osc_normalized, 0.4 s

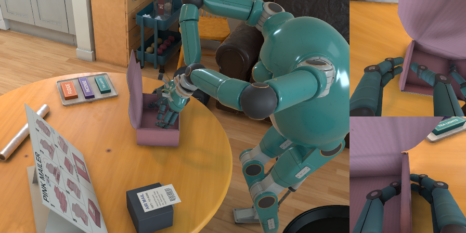R 569 -104 29, 74 -6 -67, -10 -99 -3, 4, tips 0 -10 142, 12 11 144, -12 11 144. L 549 141 131, 47 -13 -87, 7 -98 19, 15, tips 0 15 143, 12 -16 145, -12 -18 147. Base. Camera 640 1226 970, -10 -79 -60, -99 10 4

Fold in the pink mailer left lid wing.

[0.000, 0.000, 0.000, 0.000, 0.000, 0.000, 1.00, 0.000, 0.000, 0.000, 0.000, 0.000, 0.000, 0.000, 0.000, 0.000, 0.370, 0.401, 0.282, -0.828, 0.315, 0.244, 0.67, 0.000, 0.010, 0.002, 0.000, -0.014, 0.005, 0.000, -0.008, 0.001, 0.000, 0.000, 0.000]
